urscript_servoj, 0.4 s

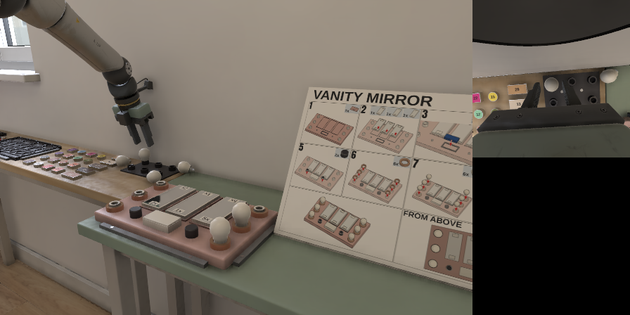R joints -67 53 0 68 -7 41 21, 342 655 798, 20 24 -95, 77 -64 0, 44. Torso joints 419. Base. Camera 489 -390 1061, 12 95 -30, 99 -13 -1
servoj([-1.1646, 0.9297, 0.0003, 1.1904, -0.1297, 0.7190, 0.3700])
rq_move(153)
set_torso([0.419])
set_base([0.000, 0.000, 0.0000])

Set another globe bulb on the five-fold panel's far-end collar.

servoj([-1.1649, 0.9465, -0.0010, 1.1927, -0.1300, 0.6999, 0.3738])
set_base([0.000, 0.000, -0.0001])
